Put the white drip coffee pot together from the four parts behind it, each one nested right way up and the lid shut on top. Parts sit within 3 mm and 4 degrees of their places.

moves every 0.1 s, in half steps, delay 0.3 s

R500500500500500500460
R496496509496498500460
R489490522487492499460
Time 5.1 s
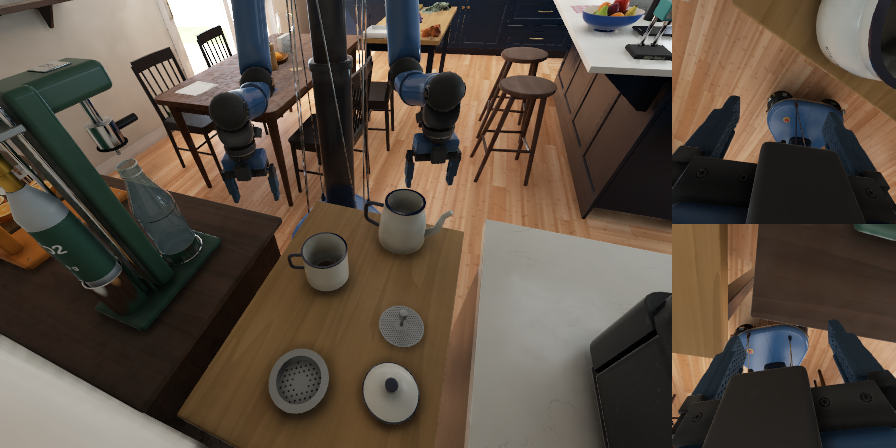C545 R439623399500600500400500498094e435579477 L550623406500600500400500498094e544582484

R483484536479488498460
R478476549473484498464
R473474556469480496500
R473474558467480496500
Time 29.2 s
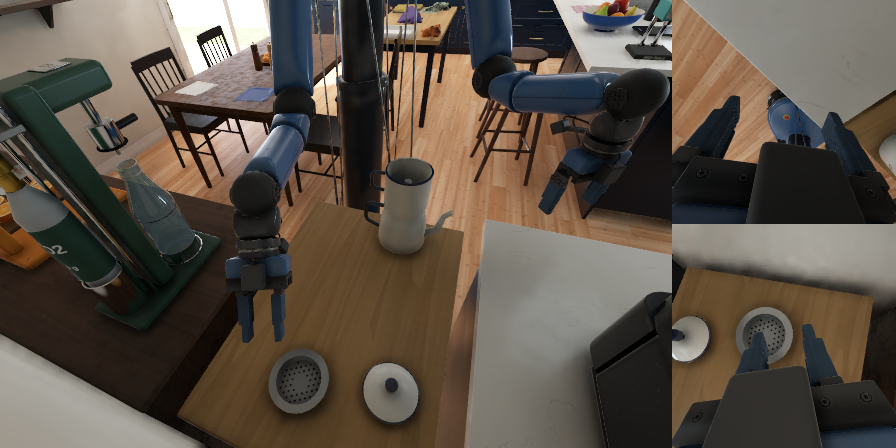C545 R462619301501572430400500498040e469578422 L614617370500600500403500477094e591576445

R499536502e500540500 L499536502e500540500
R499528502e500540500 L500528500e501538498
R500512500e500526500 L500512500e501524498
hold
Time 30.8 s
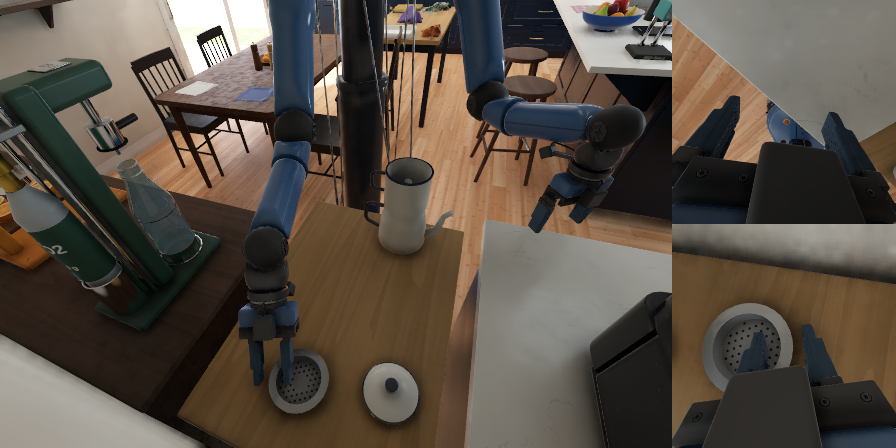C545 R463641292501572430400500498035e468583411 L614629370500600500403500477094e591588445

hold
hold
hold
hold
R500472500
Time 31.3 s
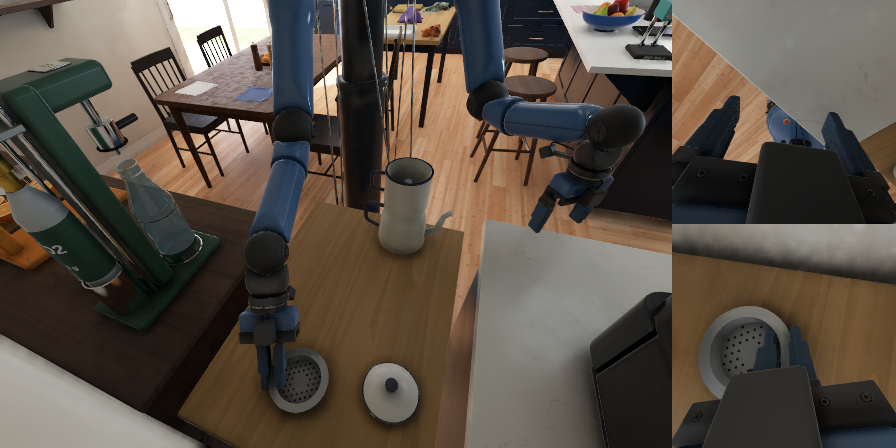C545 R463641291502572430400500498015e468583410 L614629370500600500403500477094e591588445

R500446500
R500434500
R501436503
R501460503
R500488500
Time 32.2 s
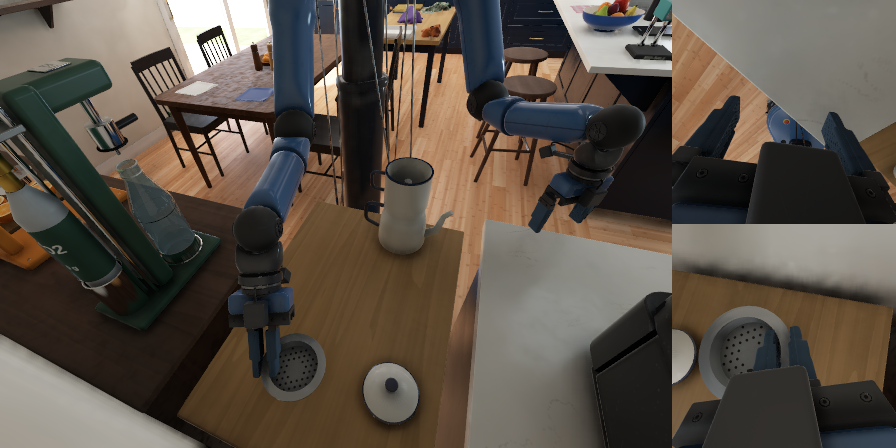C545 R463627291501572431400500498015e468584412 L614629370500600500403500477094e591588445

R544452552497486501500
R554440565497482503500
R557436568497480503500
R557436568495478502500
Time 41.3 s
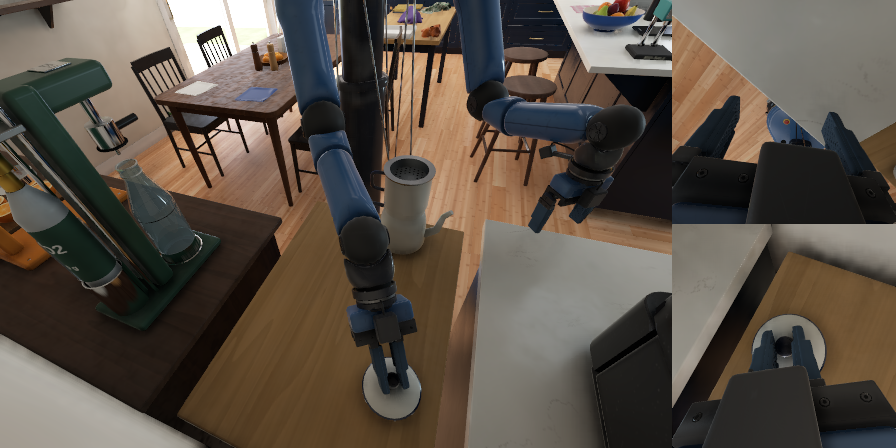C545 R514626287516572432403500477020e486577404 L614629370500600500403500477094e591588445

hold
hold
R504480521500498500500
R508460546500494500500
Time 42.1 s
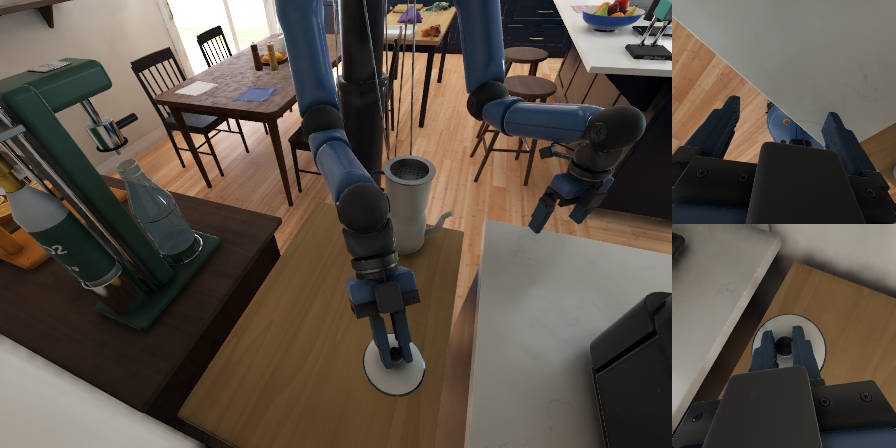C545 R515613296519572433404500473020e485583412 L614629370500600500403500477094e591588445

R522432586500478500500
R524432587500474500500
R523432589500470500500
R523432589502468501500
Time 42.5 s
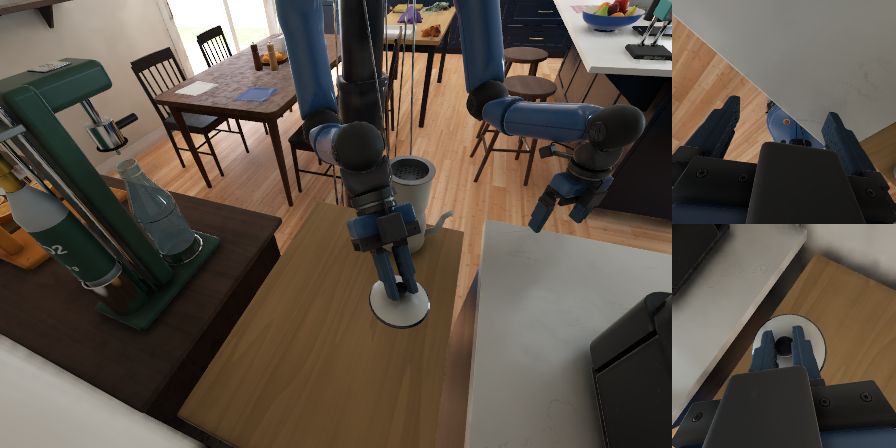C545 R520596318530572437410500457020e484590423 L614629370500600500403500477094e591588445

R521434592503466499500
R522440597501464498500
R522452601500464500500
R522466608500464500500
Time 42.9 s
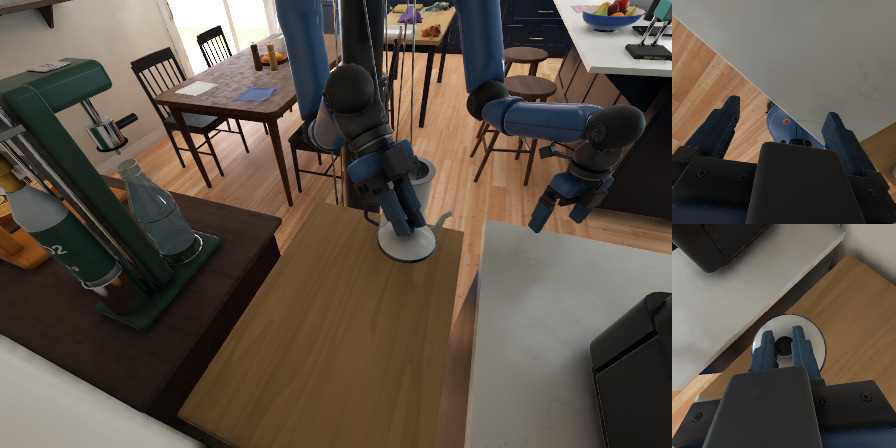C545 R525581338544572446422500437020e483592427 L614629370500600500403500477094e591588445

R520482611500466500500
R520496611502470501500
R518508600502476501500
R515514581501480498500
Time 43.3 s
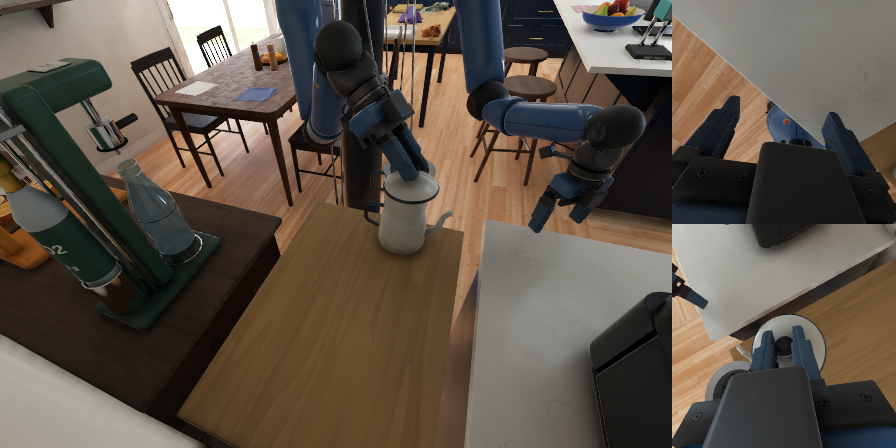C545 R530576362556572458441500419020e482594434 L614629370500600500403500477094e591588445

R512514556501486498500
R507510531
R504504512500496500500
R501500503500498500500
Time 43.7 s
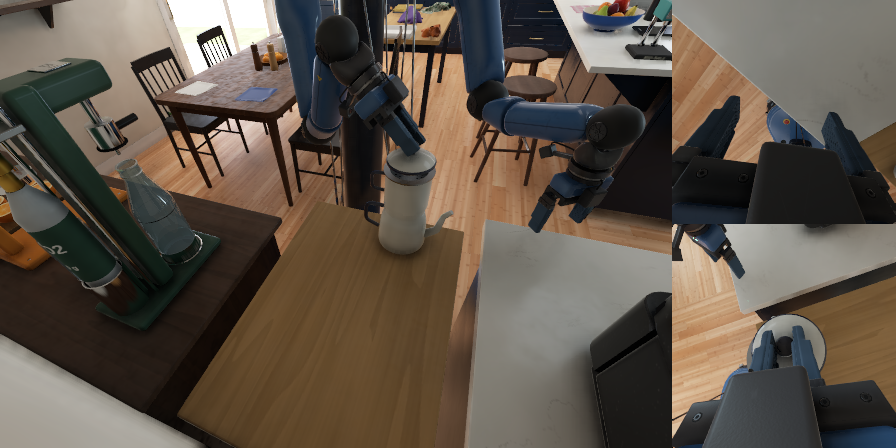C545 R533578377561572466451500413020e480598444 L614629371500600500403500477094e591588445

hold
hold
R499510502
R497520501
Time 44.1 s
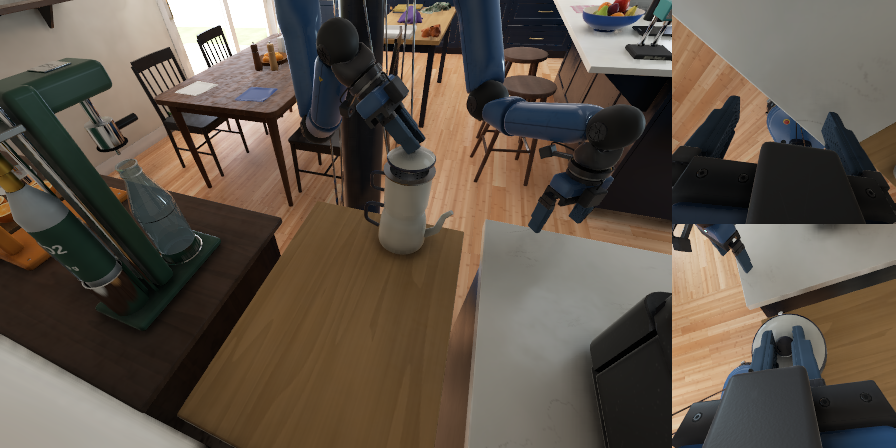C545 R533578378561572467452500412020e479598446 L614629370500600500403500477094e591588445

R497520501
R499516502
R500516500
R500514500
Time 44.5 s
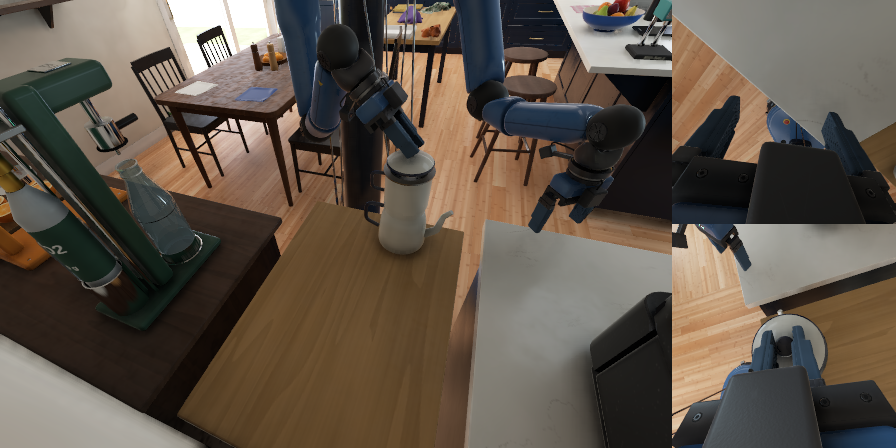C545 R533582378561572467452500412020e478599449 L614629370500600500403500477094e591588445

R500508500
hold
hold
R499500502500500500522
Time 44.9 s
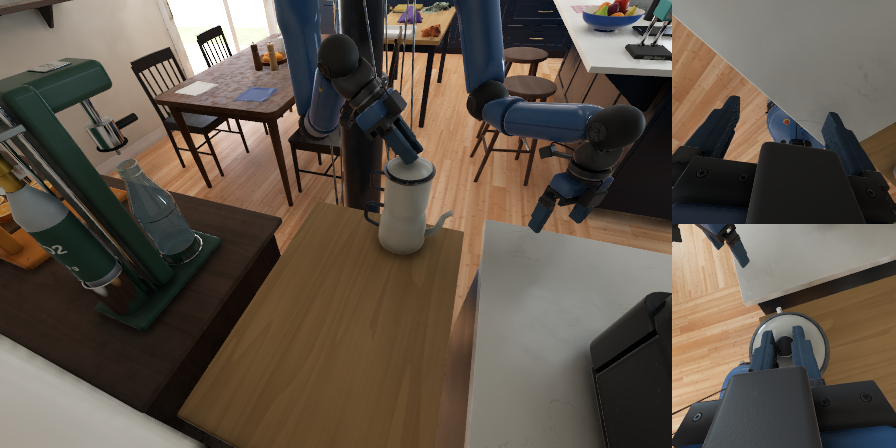C545 R533585378561572467452500412020e477599451 L614629370500600500403500477094e591588445

hold
hold
R500500500
hold
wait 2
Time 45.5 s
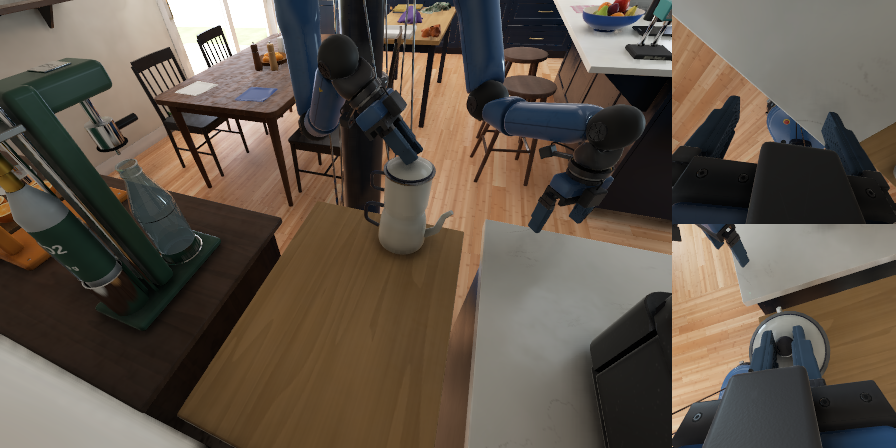C545 R533585378561572467452500412041e477599451 L614629370500600500403500477094e591588445

hold
R500478500
R496456500499500497500
R480448492494500489500
R457450483490500481518
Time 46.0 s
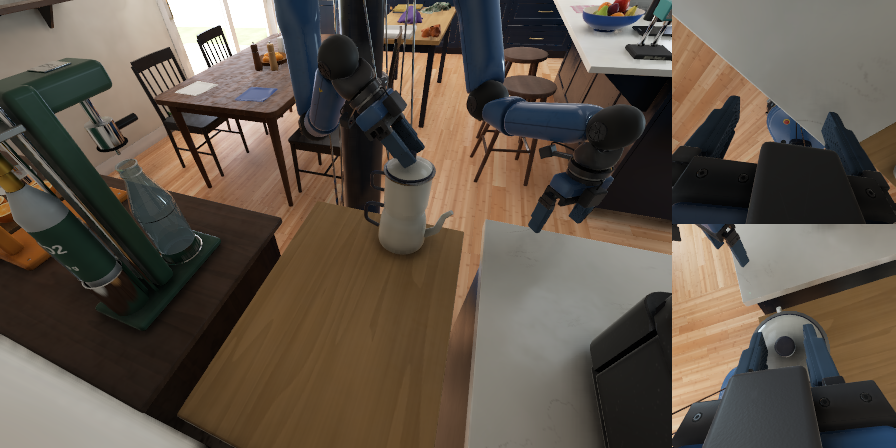C545 R533583378561572467452500412042e478599450 L614629370500600500403500477094e591588445

R428460476490500481500
R410472473493500486500
R423484476
R446492483
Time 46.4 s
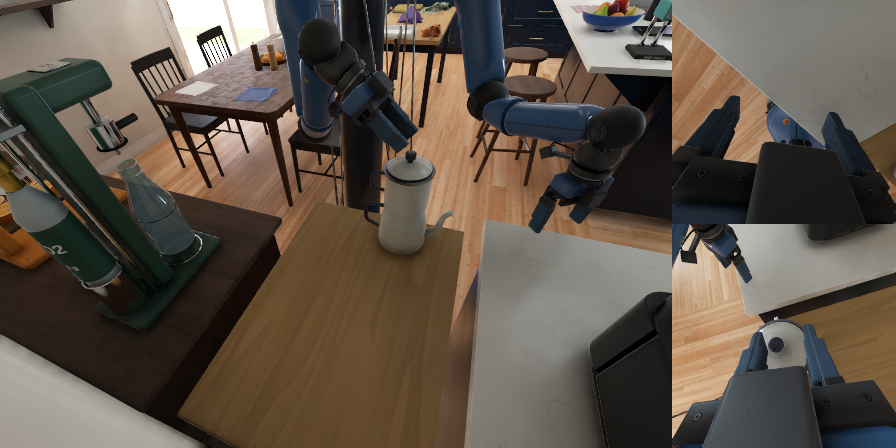C545 R523572375569562463452500412042e475598446 L615629370500600500403500477094e591588445

R476498490501500503500
R495500496
R502500501
hold
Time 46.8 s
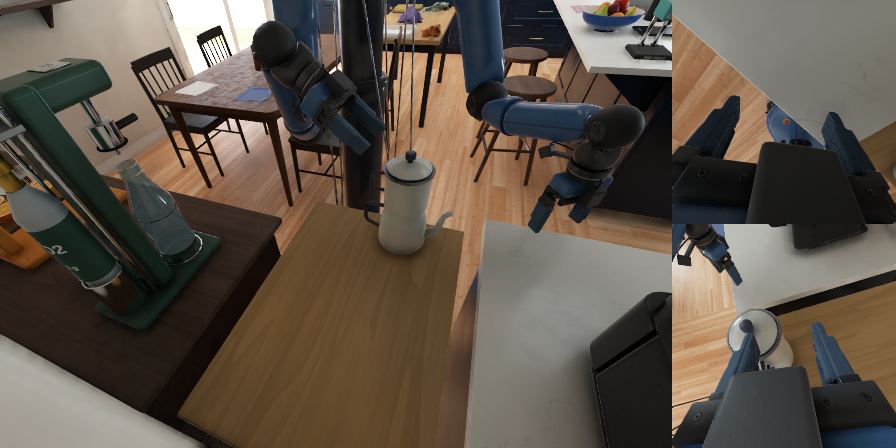C545 R511570371570560462452500412060e472598443 L614629370500600500403500477094e591588445

hold
hold
hold
hold
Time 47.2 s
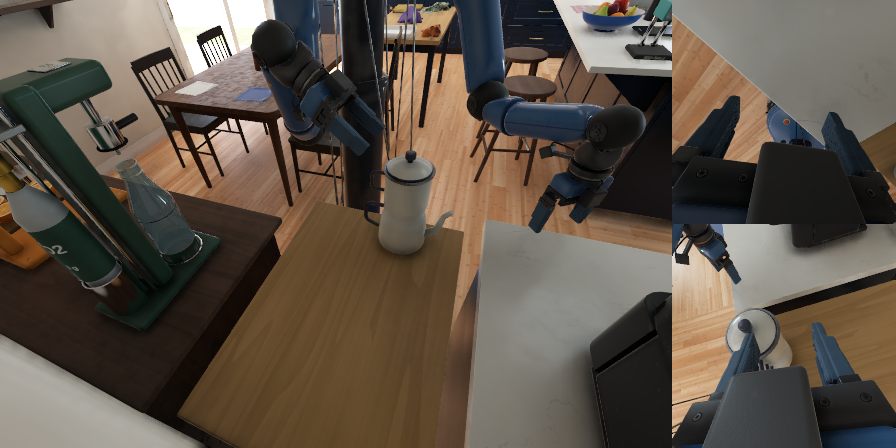C545 R511570371570560462452500412060e472598443 L614629370500600500403500477094e591588445

hold
hold
hold
hold
hold
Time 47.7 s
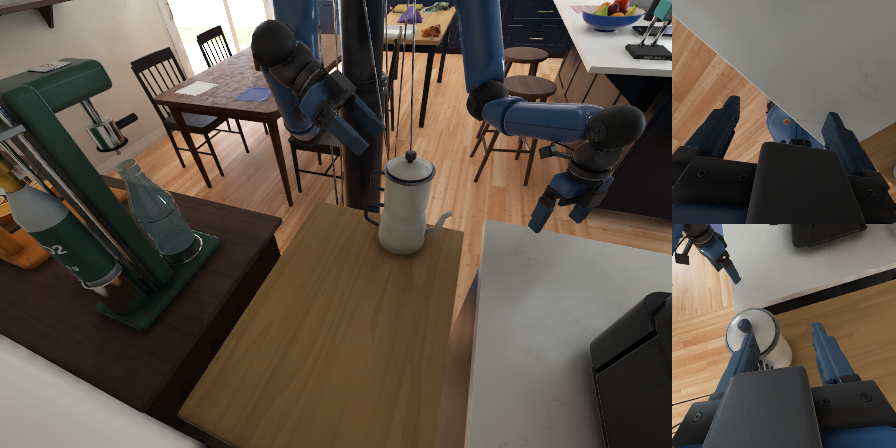C545 R511570371570561462452500412060e472598443 L614629370500600500403500477094e591588445

hold
hold
hold
hold
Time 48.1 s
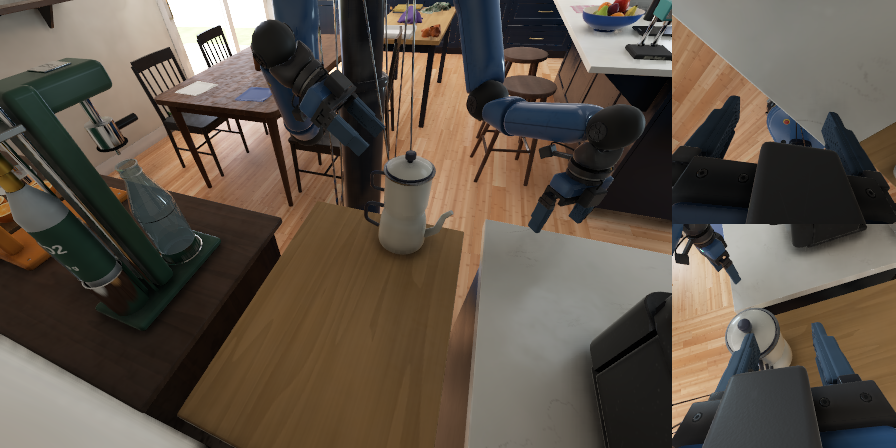C545 R511570371570561462452500412060e472598443 L614629370500600500403500477094e591588445

hold
hold
hold
hold
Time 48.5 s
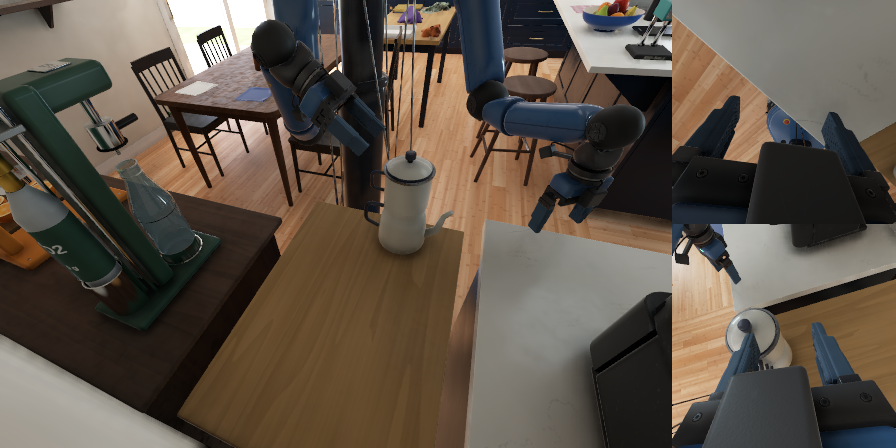C545 R511570371570561462452500412060e472598443 L614629370500600500403500477094e591588445

done
